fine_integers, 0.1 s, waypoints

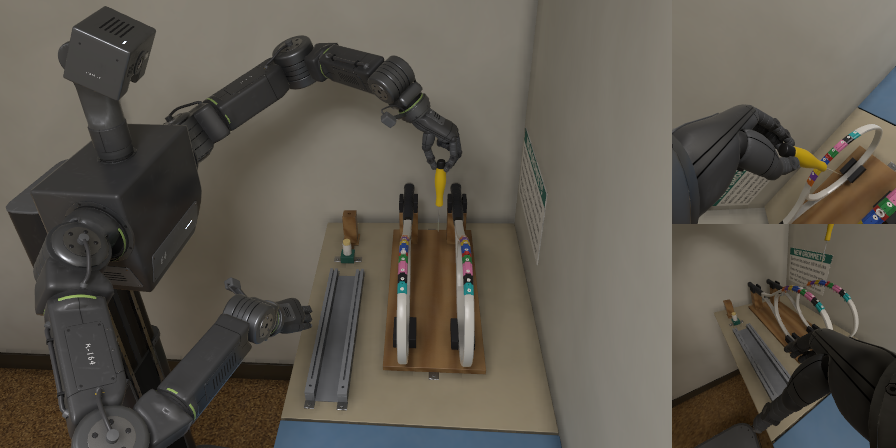R 316 -21 288, -44 41 -80, 74 67 -6, 81, tips 13 -10 103, 18 89 104, 3 90 105, -11 90 102, -24 88 86. L 609 247 502, 1 4 -100, -100 5 -1, 10, tips 13 -27 104, 20 -51 105, 5 -49 105, -9 -36 47, -18 -35 43. Base. Camera 683 -836 1097, -23 80 -56, 97 22 -8
31647,-2116,28801,-10391,-22959,-2708,8060,1255,-1039,10328,1774,8902,10426,332,8965,10527,-1054,8994,10217,-2366,8786,8575,60897,24679,50195,-21385,22486,322,1041,1348,-2687,10448,2015,-5094,10510,509,-4883,10497,-879,-3600,4698,-1819,-3472,4294,0,0,0

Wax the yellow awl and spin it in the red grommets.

31623,-2158,28806,-10385,-22956,-2706,8060,1252,-1034,10329,1776,8898,10428,330,8961,10529,-1056,8989,10218,-2367,8783,8577,66882,25417,47795,-19866,23653,133,0,1445,-3717,10150,1907,-4495,10328,471,-4305,10189,-896,-3618,4666,-1743,-3340,4415,-30,-14,2
